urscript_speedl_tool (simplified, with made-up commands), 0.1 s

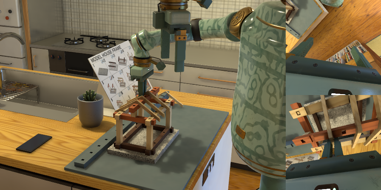R 1 532 1446, 0 100 0, -40 0 -91, 7. L 71 250 924, 0 100 0, 21 0 -98, 110. Base. Camera 732, 0 34 94, 100 -1 0

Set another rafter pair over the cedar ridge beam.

right: speedl(in_tool([0.002, -0.003, 0.003, 0.00, 0.00, 0.00]), a=5)
right: rq_move(206)
left: speedl(in_tool([0.000, 0.000, 0.000, 0.00, 0.00, 0.00]), a=5)
left: rq_move(0)
set_base([0.000, 0.000, 0.00])
